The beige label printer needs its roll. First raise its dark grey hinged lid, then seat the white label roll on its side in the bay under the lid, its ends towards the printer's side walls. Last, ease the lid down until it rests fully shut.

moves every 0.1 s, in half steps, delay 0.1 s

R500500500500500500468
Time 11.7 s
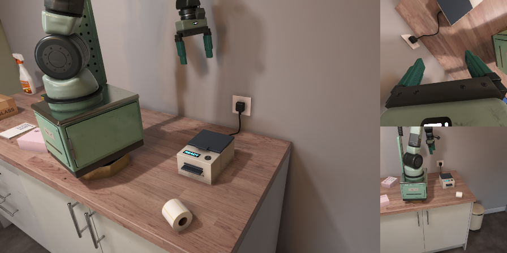C527 R504553471512599490415505447094e442448438

R499506493503504500500
R498514483506508500500
R496524466511514501500
R495534451517522501500
R495536443520528501500
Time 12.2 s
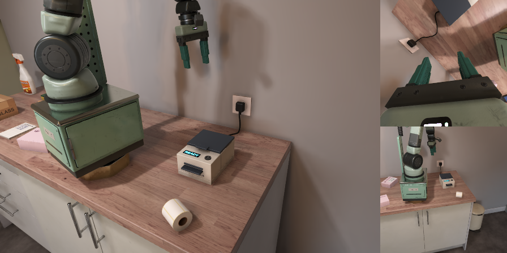C527 R503557466511599496411508454062e442448436

R494534439523530501500
R492534440523530501500
R494532444523530501500
R495534446523530501500
R496532447523528501500
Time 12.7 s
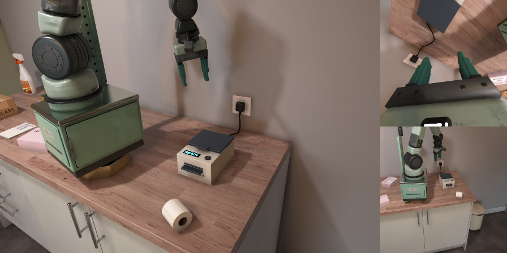C527 R501567450511598514402513484062e442448428

R495532446523528501500
R495532449521528503500
R496534447523530501500
R498536449523530501500
R499538448523530501500
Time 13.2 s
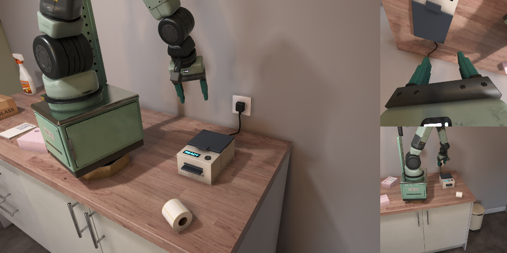C527 R500576436516594531402513514062e446451412

R499538448523530501500
R499538448523530501500
R501542446523528501500
R502548445520528501500
R503552449520528501500
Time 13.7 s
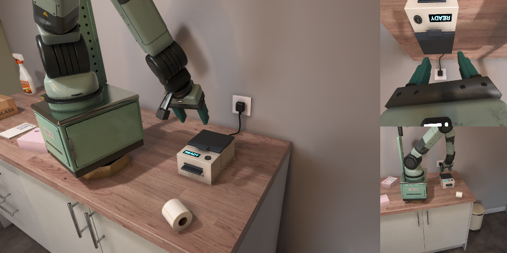C527 R500587421525586545409505542062e447464382

R504550462515522502500
R507542483
R506528495500502500500
hold
hold
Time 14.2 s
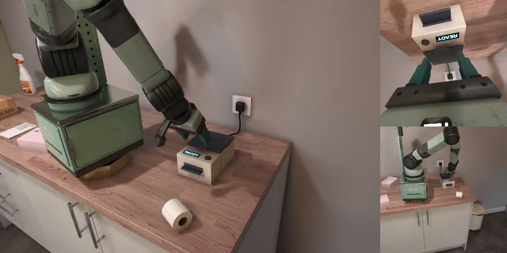C527 R501598415531582548415500553062e446480365

R500500500500500500500
hold
R503506503
R507518507
R510530515
R513538521
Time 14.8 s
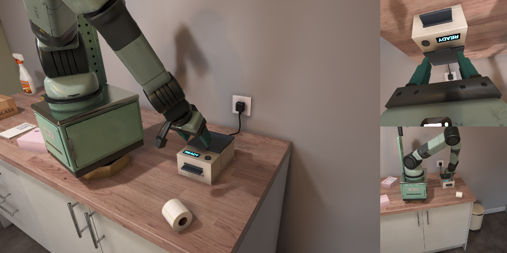C527 R502599415531582548416500553062e447482364

R513534521
R510524515
R507512507
R501504501
hold
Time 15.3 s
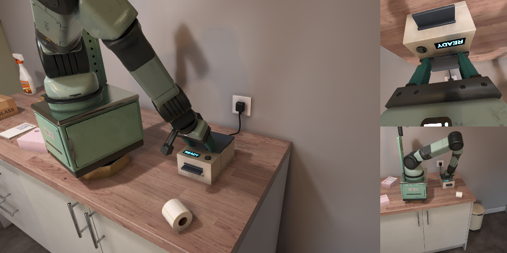C527 R504607420531582548415500553062e453491361

R500500500500500500474
hold
hold
hold
hold
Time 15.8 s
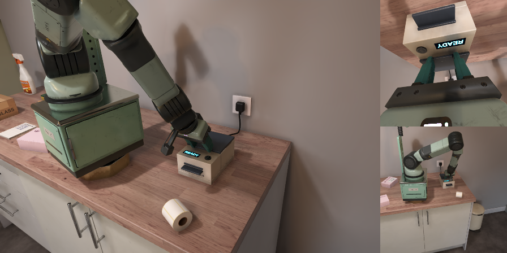C527 R504607420530582548415500553040e453491361

hold
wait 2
R501482501494500502500
R504464504488500508500
R509444516482498510500
R514432525479500513500
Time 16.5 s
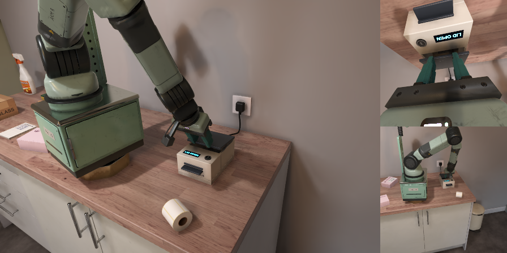C527 R505602420527586543415500553040e456483368

R522430537476500516506
R527438546475500514500e514424677
R533446556477498513500e506452652
R535458557478498514500e507476622
R539470562475500514500e512494604
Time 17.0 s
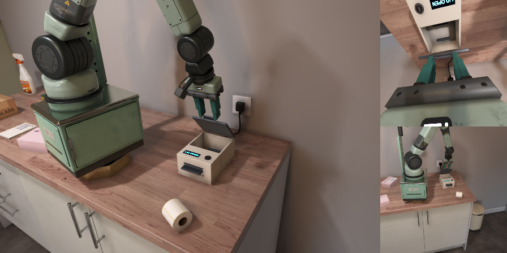C527 R512585432514597522415500553041e461459413

R541482565475500514500e521508599
R540490563478500514500
R537500560479500513500
R527506546484500509500
R519506531491500505500
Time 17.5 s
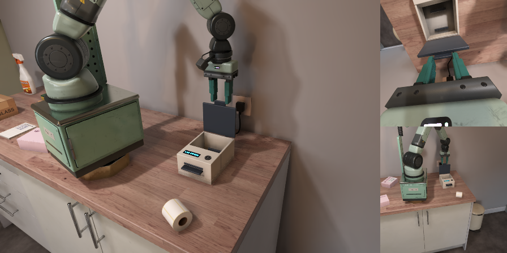C527 R522582448500600500415500553040e467462439

R510504518496500504500
hold
hold
R500500500501500499500
hold
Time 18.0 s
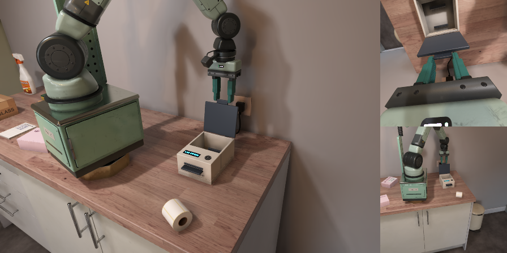C527 R524583451498600497415500553040e470465444

hold
R500502500500500500517
hold
hold
hold
hold
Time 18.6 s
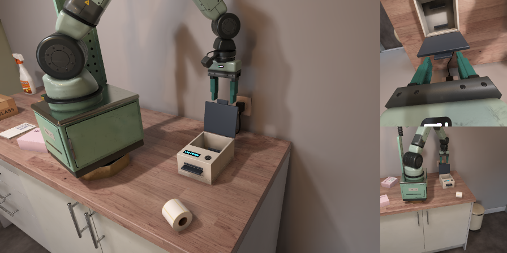C527 R524583451498600497415500553057e470465444

hold
R492492488501502499537
R485486471504504496500
R472488447507506493500
R461496425509510492500
R453502413509510492500
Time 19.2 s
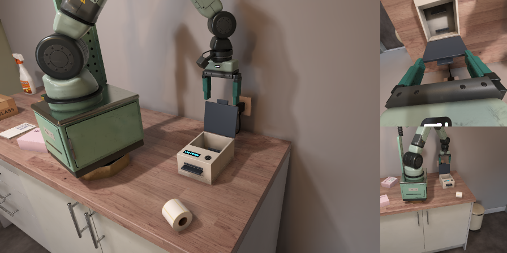C527 R520581444501600500417501556094e466461439

R452506412510512491500
R450512408510512491500
R453514408510512491500
R455516409512512489500
R455520409511514488500
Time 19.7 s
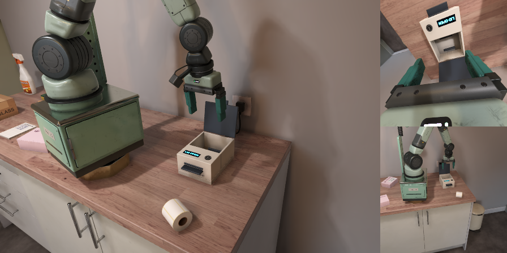C527 R507583420510599509424502564094e458456420

R454522412511514488500
R455524409512514489500
R453526405512514489500
R456528408512512489500
R457532409512514489500
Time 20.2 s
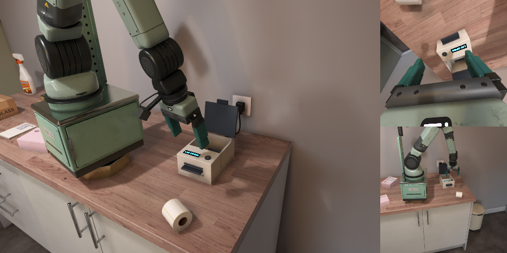C527 R495589396523596518432503574094e446459390

R457536409509514489500e432548402
R460542412509512489500e435552414
R463550413510512491500e436564415
R472558426509510492500
R480564441507508493500
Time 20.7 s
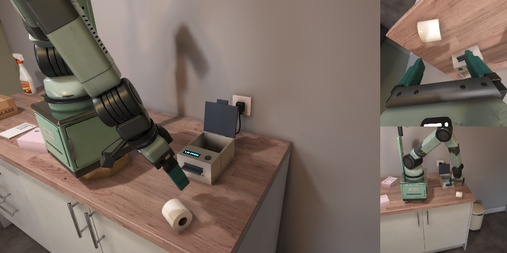C527 R484600372535591524442501581094e427473364

R492556464
R502540487500502500500
R504522499
hold
hold
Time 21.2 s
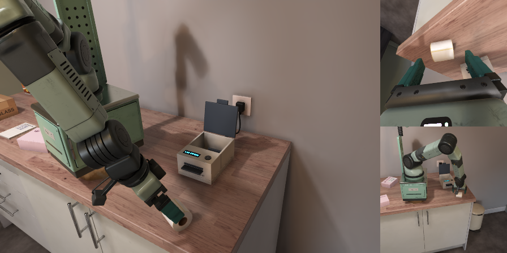C527 R482612364538589526445499583094e423487352

hold
hold
R507516505
R515532508
R521546511
R522552513
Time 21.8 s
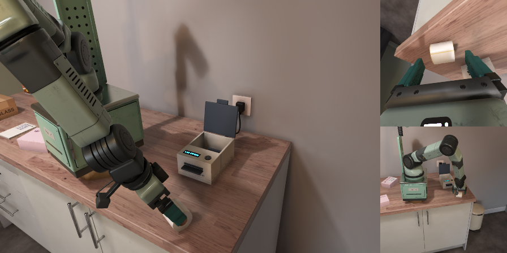C527 R483616365538589526445500583094e425490351

R519546515
R514530509
R505514503
R501504501
hold
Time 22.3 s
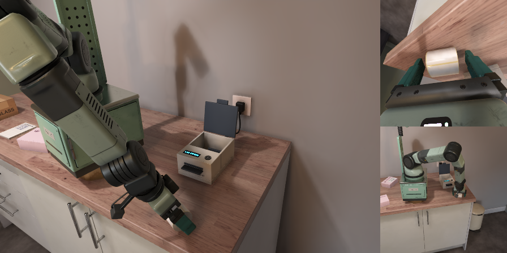C527 R487626368538589526445500583094e430500347

R500500500500500500461
hold
hold
hold
hold
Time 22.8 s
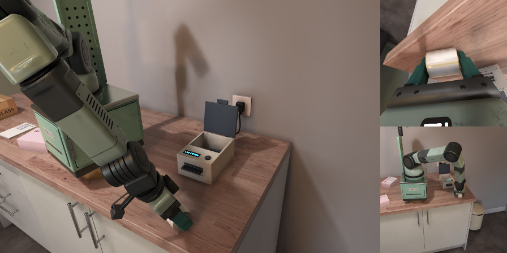C527 R487626367538589526445500583060e430500347

hold
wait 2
R502484506
R506470516
R513454536499496501500
R522444555499490501500
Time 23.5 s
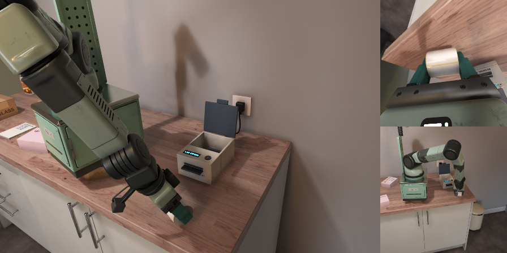C527 R488622370538589525445500583059e430497348

R527442570497484503500
R529444576497482503500
R530450580497482503500
R532454584496482504500
R531458587496482504500
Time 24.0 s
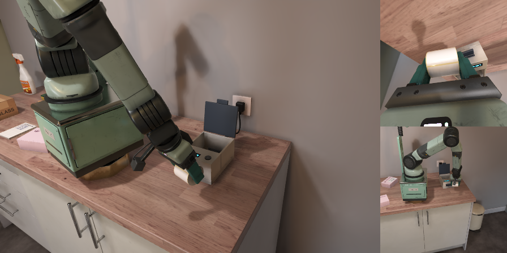C527 R496607390531591528433501574059e442482361

R532462584497482503500
R533466586497482503500
R533472588498482504500
R533480588498484504500
R533488588497484503500e553484587
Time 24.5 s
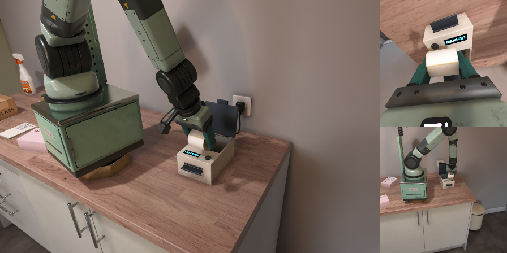C527 R505598413523593529421500562059e457470382

R531502587497484503500e556496581
R528518574497488503500e553512560
R518526548499494501500
R508526525
R502516509
